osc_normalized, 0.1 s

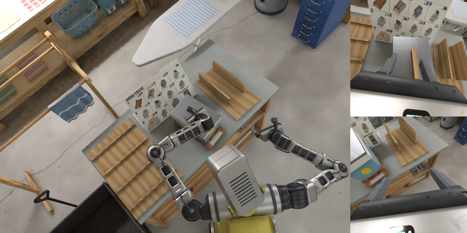R 458 -200 1016, 74 20 -65, 26 -97 0, 110. L 572 172 1071, 64 37 -68, 50 -86 0, 60. Base. Camera -118 105 2486, 44 10 -89, -11 -98 -16

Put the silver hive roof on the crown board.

[0.000, 0.000, 0.000, 0.000, 0.000, 0.000, -1.00, -0.062, 0.036, 0.027, 0.004, -0.009, -0.111, -0.82, 0.000, 0.000, 0.000]
